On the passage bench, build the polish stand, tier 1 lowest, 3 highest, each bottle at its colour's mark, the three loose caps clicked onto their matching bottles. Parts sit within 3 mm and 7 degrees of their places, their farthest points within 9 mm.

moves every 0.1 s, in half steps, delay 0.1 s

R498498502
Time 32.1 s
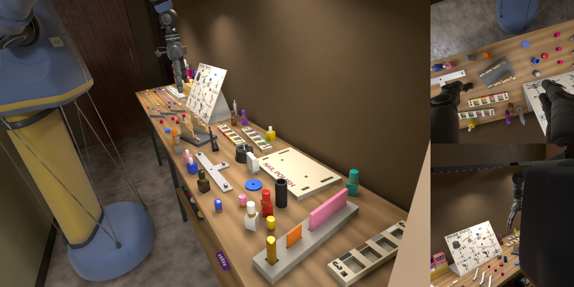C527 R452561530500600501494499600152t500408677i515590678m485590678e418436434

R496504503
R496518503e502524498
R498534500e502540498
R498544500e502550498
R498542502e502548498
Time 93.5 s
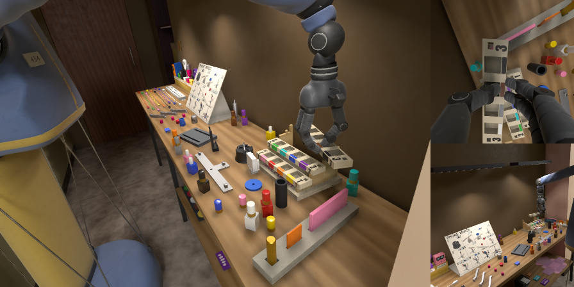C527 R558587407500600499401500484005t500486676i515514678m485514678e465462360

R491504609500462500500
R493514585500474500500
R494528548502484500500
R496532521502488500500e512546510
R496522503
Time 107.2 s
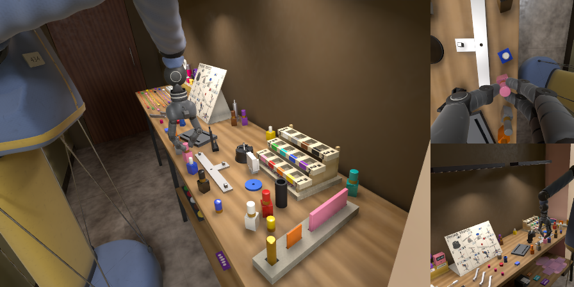C527 R457603463496600500405496468007t500486675i515516677m485515677e469469367

R524414496500478500500e482438479
R547404490500468500500e475426476
R578416482500458500500e475436474
R601440474498450500500e480456477
R620466468498442500500e487472486
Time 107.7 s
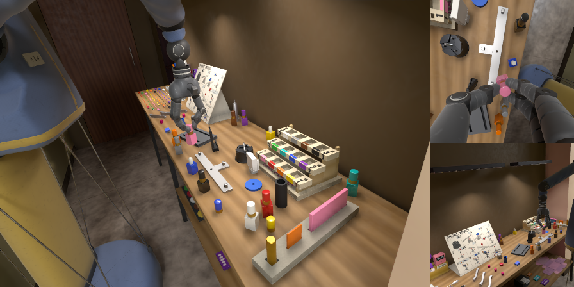C527 R469582460497600499417497444007t500486675i515516677m485515677e463453361

R626486467500438500500e493484497
R630496466500436500500t500523489e499490506
R630498465500436498500e502492514
R628496465499438496500e506492521
R626496465499442496500e507492527
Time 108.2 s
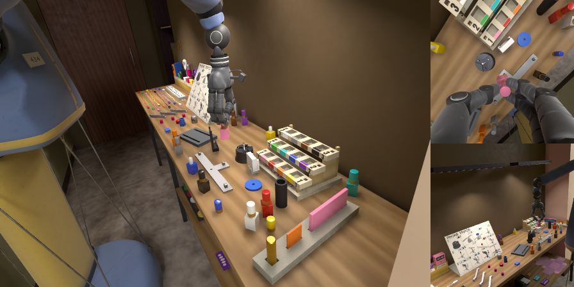C527 R503580451496600497459496409007t500486675i515516677m485515677e463449363

R618504469500448498500
R607518473500456498500
R580544480499464496500
R550562487499472496500e523566512
R521562494499482496500e521570504
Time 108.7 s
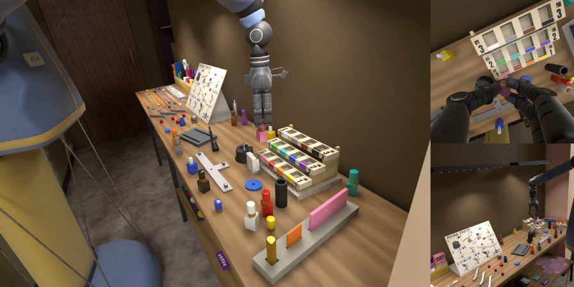C527 R529586443498600496498496400007t500486675i515516677m485515677e467454370

R506548497500490498500
R496522503
hold
hold
hold
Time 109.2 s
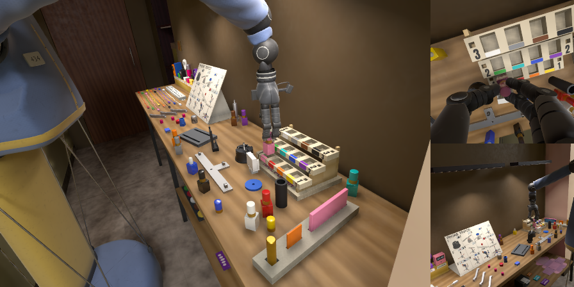C527 R531594442499600496505496400007t500486675i515516677m485515677e468459370

hold
R498504502499502496500
R499510504501502494500
R499510504
R498508502
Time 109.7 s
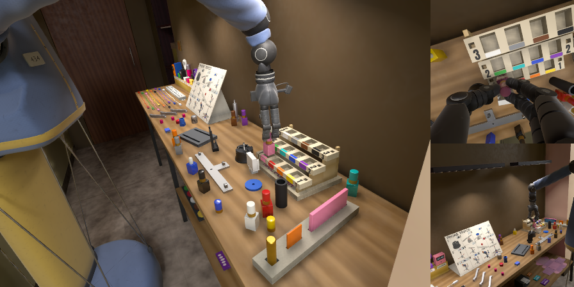C527 R531596443501600497504497400007t500486675i515516677m485515677e468461369

R498510502500500498500
R498516500
R498518500
R498516500
R496510503
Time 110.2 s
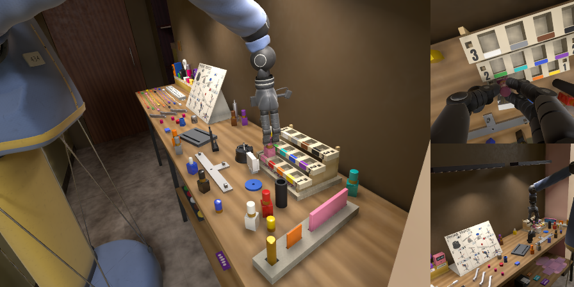C527 R532601443502600497504497400007t500486675i515516677m485515677e469463370

hold
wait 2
Rt500512495i500489496m500490496
Rt500499500i500499500m500499500
Rt500499500i500501500m500501500
Rt500498500i500502500m500502500
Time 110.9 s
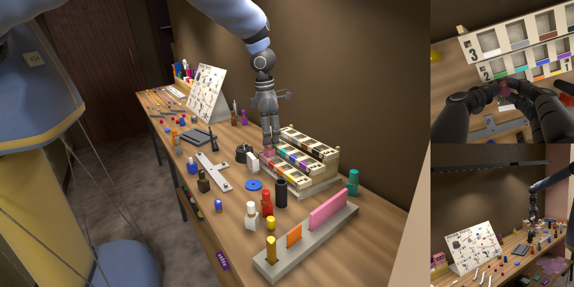C527 R532601443502600497504497400010t500484675i515517677m485516678e469464370

Rt500497500i500503500m500504500
Rt500491501i500508500m500509500
Rt500490502i500510501m500511501
Ri500509501m500511501
Ri500502501m500503501
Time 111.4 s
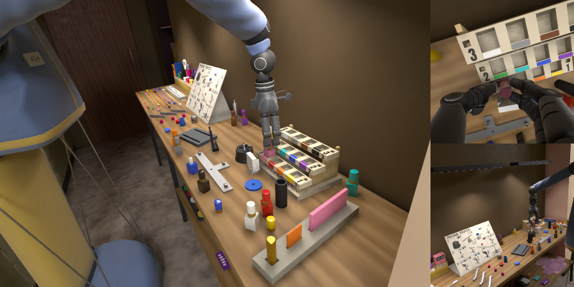C527 R532602443502600497504497400030t500474676i515527678m485527678e469464370

hold
R498482500t500499500m500498500
R498458500
R497442494
R491440481
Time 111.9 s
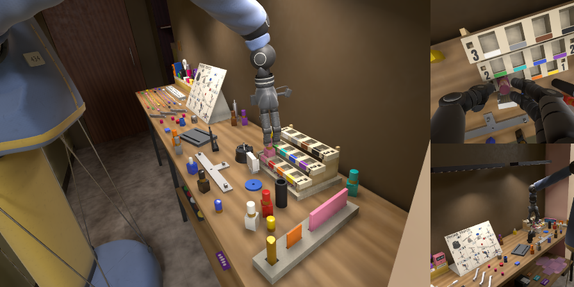C527 R532595442503600497504497400031t500473677i515526678m485526678e468460368

R486454454500498502500
R478476423500496502500
R473492395500494502500
R468498380502492502500e456494404
R467496374502492502500
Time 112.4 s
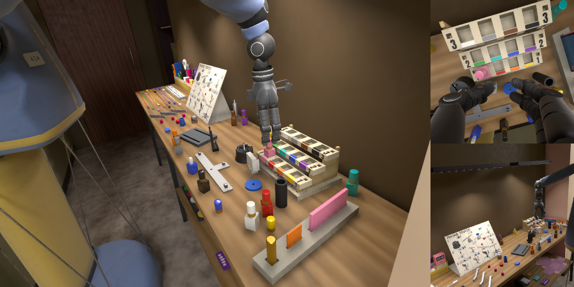C527 R527589421502600498508498400031t500473677i515526678m485526678e459455349

R465496370502490502500
R465498374500490502500
R466502378500492502500e444524404
R472516399500494502500e455544419
R481540426500496502500e470568436
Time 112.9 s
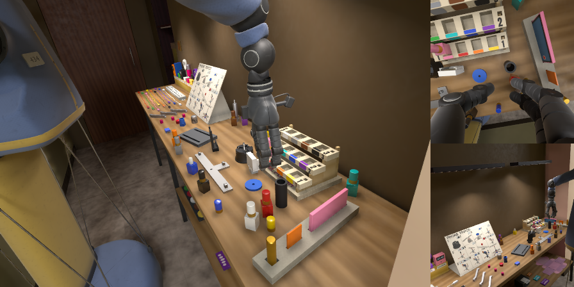C527 R519590389501600500516500401031t500473677i515526678m485526678e444458323

R489552459500496500500e487570462
R495548483
R496530499
R496510503
hold
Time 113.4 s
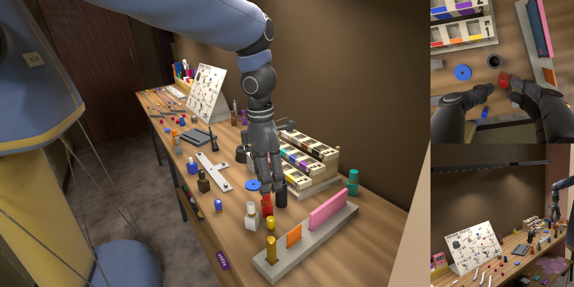C527 R517601383501600500517500402031t500473677i515526678m485526678e442468318

hold
hold
R499508504500498502500
R499520506
R499530504
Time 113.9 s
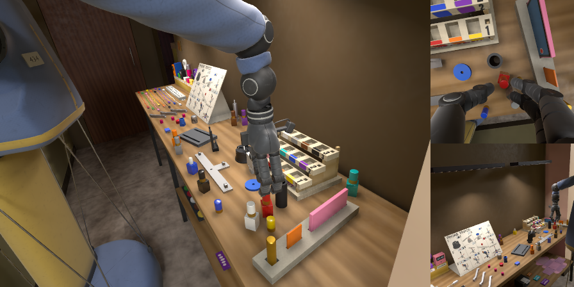C527 R517603383500600500518500402031t500473677i515526678m485526678e443470318

R500530502t500504500i500495500m500495500
R498526502t500512500i500487500m500488500
R496518503t500503500i500498500m500499500
Rt500508498i500493498m500493498
Rt500517493i500486495m500486495
